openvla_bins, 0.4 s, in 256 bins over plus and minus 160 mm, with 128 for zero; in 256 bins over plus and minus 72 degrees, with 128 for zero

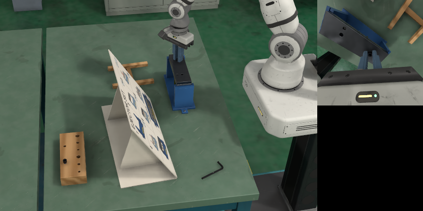R 75 -188 2062, 0 75 66, -76 -43 49, 12. Base. Camera 2195, 1 -75 -66

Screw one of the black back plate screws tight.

128 128 128 127 190 182 0 128 128 128
